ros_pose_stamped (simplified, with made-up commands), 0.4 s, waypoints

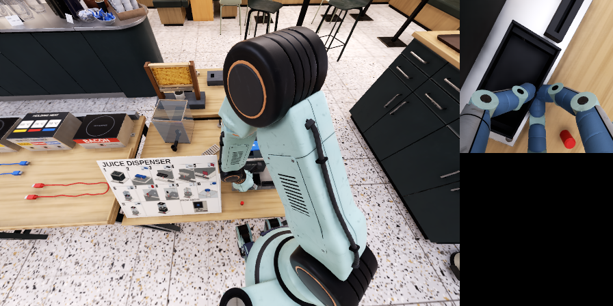R 255 64 37, 1 -37 -93, -99 13 -6, 0, tips 0 -9 146, 5 4 145, -5 4 145. Base. Camera 41 197 739, 50 -10 -86, -19 -98 0
pose: {position: {x: 0.2554, y: 0.0642, z: 0.0369}, orientation: {x: 0.645, y: -0.741, z: 0.143, w: 0.120}}
gripper: {position: 0.0000}
thumb: {thumb_x: 0.0000, thumb_y: -0.0091, thumb_z: 0.1458}
index: {index_x: 0.0054, index_y: 0.0041, index_z: 0.1450}
middle: {middle_x: -0.0049, middle_y: 0.0041, middle_z: 0.1454}
base: {forward: 0.0000, left: 0.0000, turn_left: 0.000}

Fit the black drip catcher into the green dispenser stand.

pose: {position: {x: 0.2575, y: 0.0623, z: 0.0329}, orientation: {x: 0.649, y: -0.740, z: 0.120, w: 0.130}}
gripper: {position: 0.0184}
thumb: {thumb_x: 0.0000, thumb_y: 0.0109, thumb_z: 0.1327}
index: {index_x: -0.0174, index_y: -0.0103, index_z: 0.1260}
middle: {middle_x: 0.0179, middle_y: -0.0106, middle_z: 0.1256}
